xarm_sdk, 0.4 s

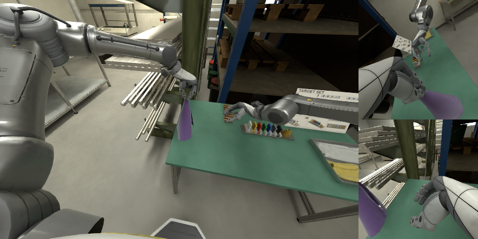R 647 -158 288, 1 64 -77, 100 -2 0, 38, tips 14 24 134, 26 77 135, 7 78 135, -11 43 72. L 651 60 382, 1 0 -100, -23 97 0, 0, tips 17 -40 134, 24 -49 134, 8 -51 135, -11 -47 60. Base. Head 10 44. Camera 138 13 728, 70 13 -70, 18 -98 0
right.set_servo_cartesian([647.2, -158.0, 288.1, -179.6, -40.0, 88.6])
right.set_gripper_position(309)
right.move_thumb(14.2, 23.6, 133.9)
right.move_index(25.7, 77.1, 135.0)
right.move_middle(7.0, 77.7, 135.3)
right.move_ring(-10.8, 43.4, 71.6)
left.set_servo_cartesian([651.2, 60.1, 381.6, -179.9, 0.4, -166.4])
left.set_gripper_position(0)
left.move_thumb(16.9, -40.5, 134.3)
left.move_index(24.3, -48.9, 133.8)
left.move_middle(8.2, -50.9, 134.8)
left.move_ring(-10.8, -46.9, 60.3)
base.move(0.0, 0.0, 0.0)
head.move(10.1, 44.0)

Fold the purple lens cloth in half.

right.set_servo_cartesian([643.4, -154.7, 259.9, -179.6, -46.1, 88.6])
right.set_gripper_position(313)
right.move_thumb(13.8, 22.8, 133.7)
right.move_index(25.9, 77.1, 135.6)
right.move_middle(6.9, 76.9, 135.0)
right.move_ring(-10.8, 43.6, 71.0)
left.set_servo_cartesian([648.1, 55.3, 379.7, -179.9, 0.1, -179.1])
left.move_thumb(18.7, -60.5, 126.6)
left.move_index(22.0, -41.5, 130.4)
left.move_middle(5.8, -42.0, 129.8)
left.move_ring(-10.7, -46.3, 60.4)
head.move(10.1, 44.2)
